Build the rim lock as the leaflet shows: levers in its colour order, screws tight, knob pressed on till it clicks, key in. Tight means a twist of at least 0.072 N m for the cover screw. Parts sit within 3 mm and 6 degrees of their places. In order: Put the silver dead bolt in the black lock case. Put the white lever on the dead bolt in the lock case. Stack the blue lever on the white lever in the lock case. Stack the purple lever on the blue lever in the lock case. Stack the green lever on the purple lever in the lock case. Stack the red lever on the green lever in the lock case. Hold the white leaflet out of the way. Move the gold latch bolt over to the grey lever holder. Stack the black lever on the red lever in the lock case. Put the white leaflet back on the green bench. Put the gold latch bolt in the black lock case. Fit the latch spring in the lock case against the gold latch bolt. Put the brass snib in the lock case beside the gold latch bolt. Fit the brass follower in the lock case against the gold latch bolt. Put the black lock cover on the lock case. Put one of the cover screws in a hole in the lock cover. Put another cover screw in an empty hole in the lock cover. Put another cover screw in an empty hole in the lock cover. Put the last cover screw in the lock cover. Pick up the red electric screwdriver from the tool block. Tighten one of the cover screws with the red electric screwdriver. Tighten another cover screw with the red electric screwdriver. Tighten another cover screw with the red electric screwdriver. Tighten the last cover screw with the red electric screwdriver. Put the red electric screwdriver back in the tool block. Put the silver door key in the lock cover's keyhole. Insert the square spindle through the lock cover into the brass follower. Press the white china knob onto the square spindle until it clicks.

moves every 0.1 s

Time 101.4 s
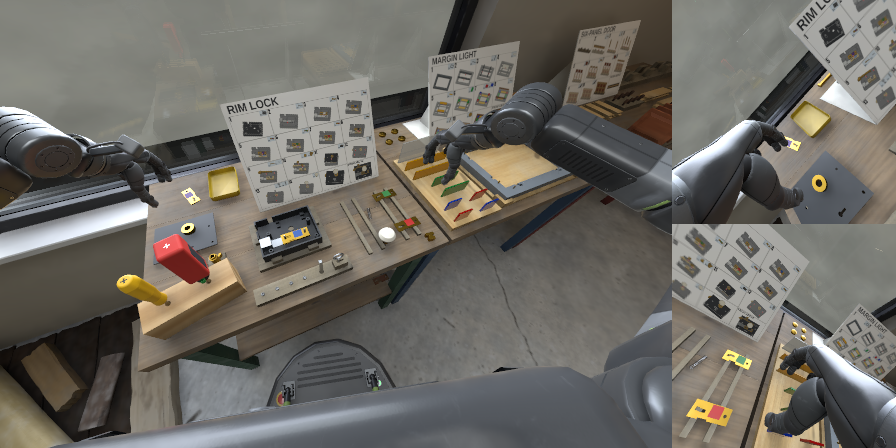C554 R568595366499600499478501598066t515506624i523588626m506588626r490540566l479539560e627554285 L398595345500600500514500401064t515493625i523413626m506414626r490459565l478461560e367555251 E493551

R523495506500513499500
R513496503501507499500
hold
R501499499
R499499499500500500500
hold
R500499500
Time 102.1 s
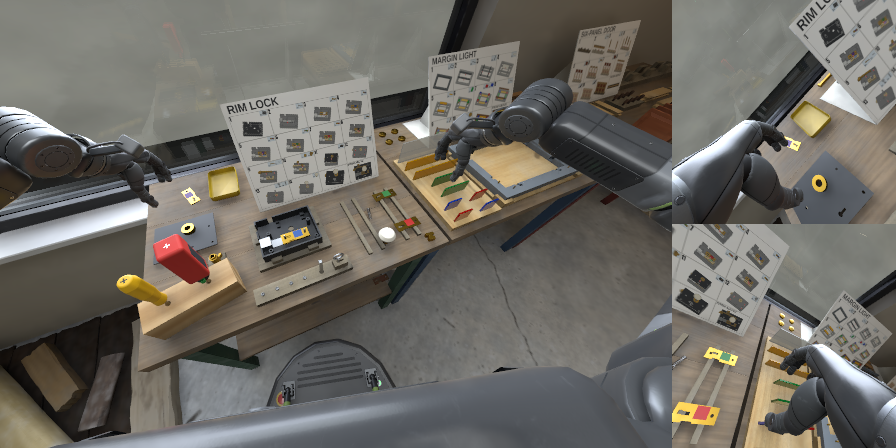C554 R573594367500600500487500599066t515506624i523588626m506588626r490540566l479539560e627554284 L398595345500600500514500401064t515493625i523413626m506414626r490459565l478461560e367555250 E493551

B503503499
R500499499 B511513496
B521524491
B528531489
B528531489
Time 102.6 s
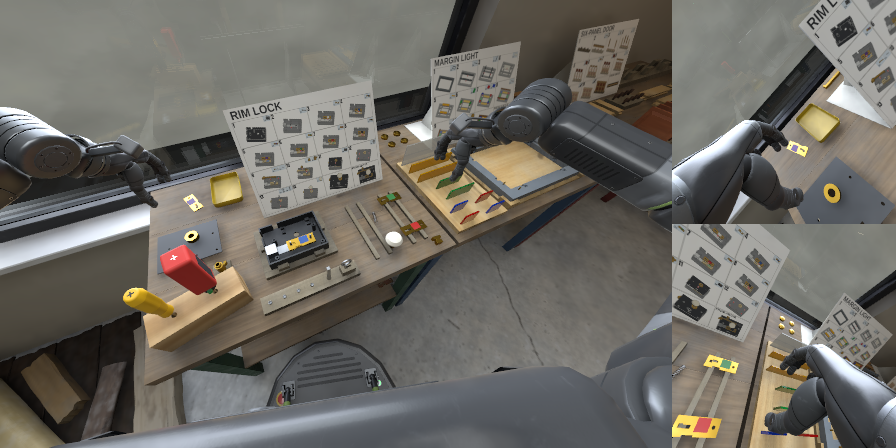C554 R572594368500600500487500599066t515506624i523588626m506588626r490540566l479539560e626554285 L397594346499600500514500401064t515493625i523413626m506414626r490459565l478461560e366555251 E492551

B520523492
B509510496
hold
hold
hold
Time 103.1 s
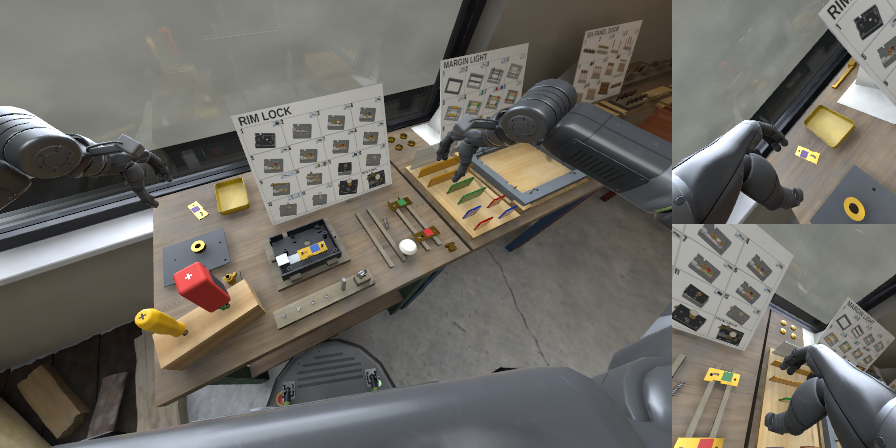C554 R574594367500600500487500599066t515506624i523588626m506588626r490540566l479539560e628554283 L399594345499600500514500401064t515493625i523413626m506414626r490459565l478461560e367555251 E493551

hold
hold
hold
hold
hold
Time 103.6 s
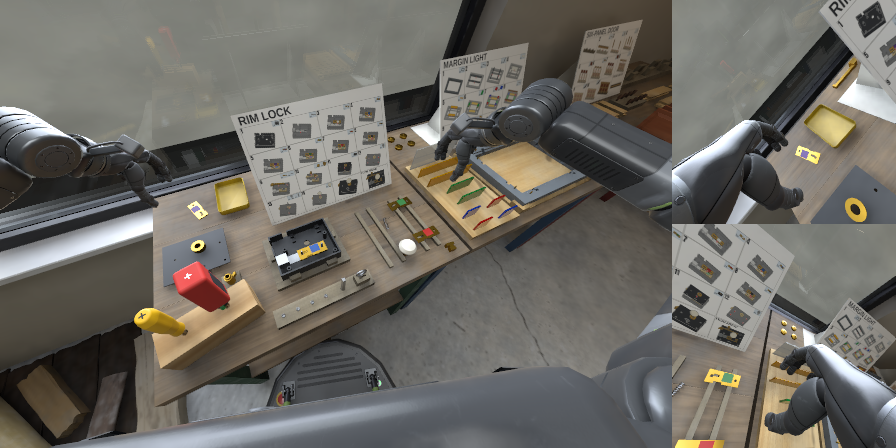C554 R573594368500600500487500599066t515506624i523588626m506588626r490540566l479539560e628554283 L398595345500600499514500401064t515493625i523413626m506414626r490459565l478461560e368555250 E493551

E503500
E521500
E551500
E579500
E590500
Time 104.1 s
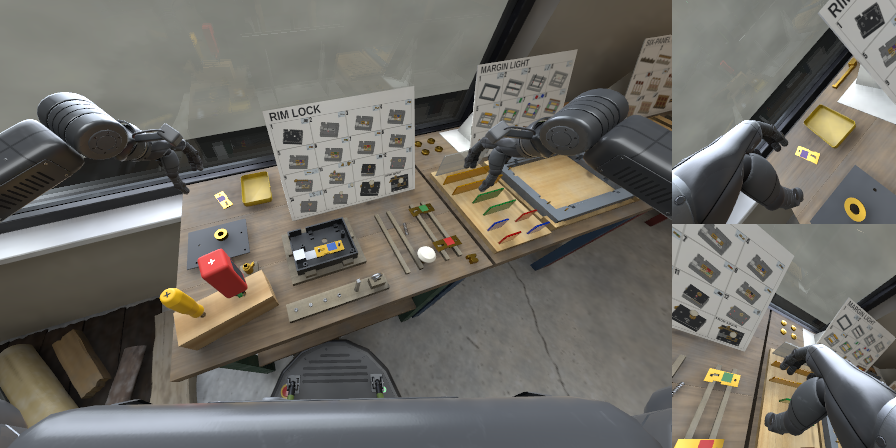C554 R594594354500600500503500600066t515506624i523588626m506588626r490540566l479539560e634554262 L418595361500600500498500400064t515493625i523413626m506414626r490459565l478461560e372555272 E502551

E578500
hold
hold
hold
hold
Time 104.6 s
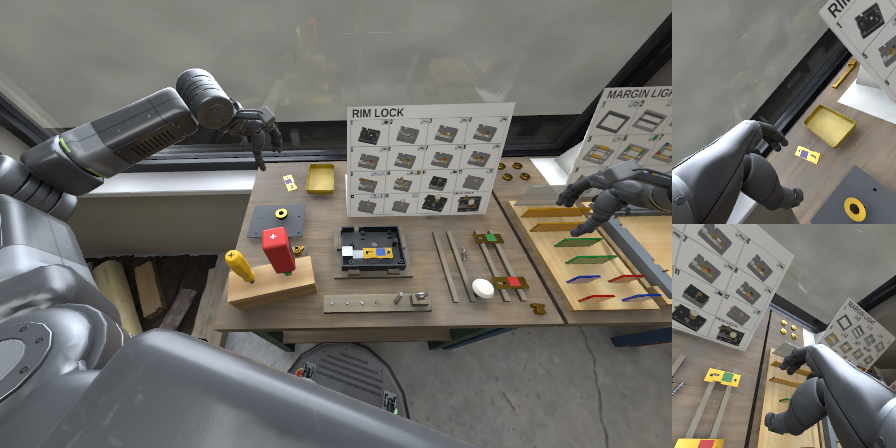C554 R622594325500600500530500595066t515506624i523588626m506588626r490540566l479539560e637554226 L454595378500600500471500404064t515493625i523413626m506414626r490459565l478461560e386555305 E517551

hold
hold
hold
L500504503500496500500t500505500i500496500m500495500
L501511507500492500500t500510500i500490500m500490500
L503522514500485500500t500511500i500490500m500490500
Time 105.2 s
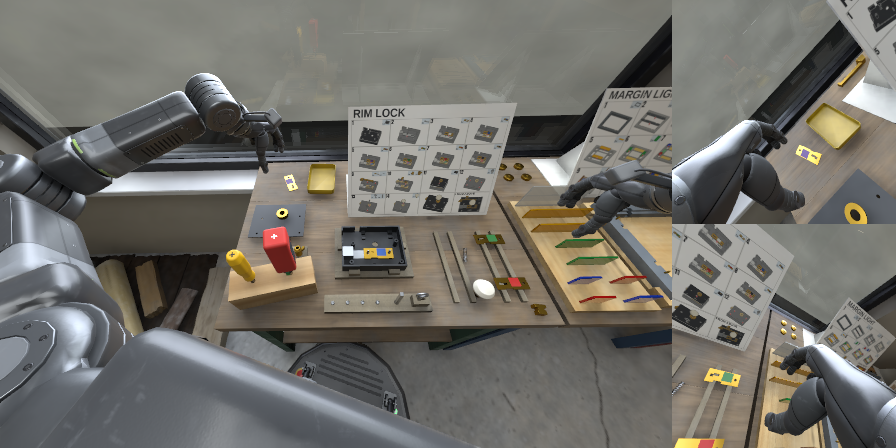C554 R622594325500600500530500595066t515506624i523588626m506588626r490540566l479539560e637554226 L455598381500600500479499402079t515500625i523406626m507406626r490459565l478461560e388556307 E517551

L504530520500478500500
L506538525501472500500
L506543527501469500500
L505542525501472500500
L504537520501477500500
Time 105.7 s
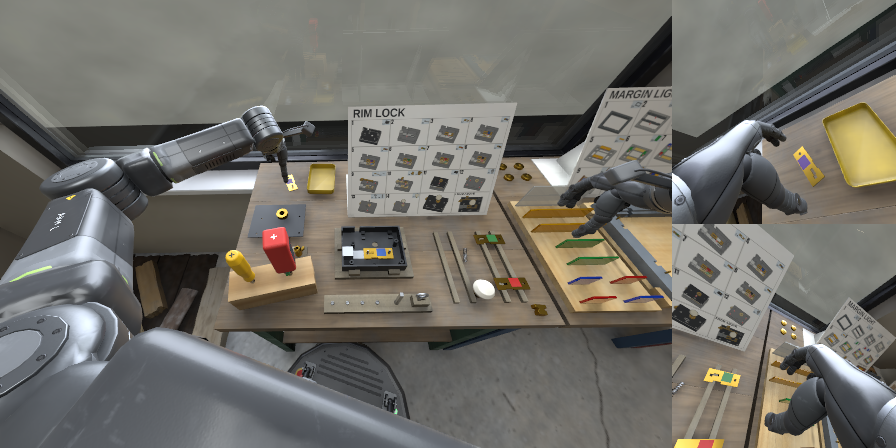C554 R622594325500600500530500595066t515506624i523588626m506588626r490540566l479539560e636554226 L457618393500600500527500404087t515505625i523402626m507403626r490459565l478461560e401565317 E517551

L502530512501485501500e522512511
L501522506501492501500
L499513502501496500500
L499508500
hold
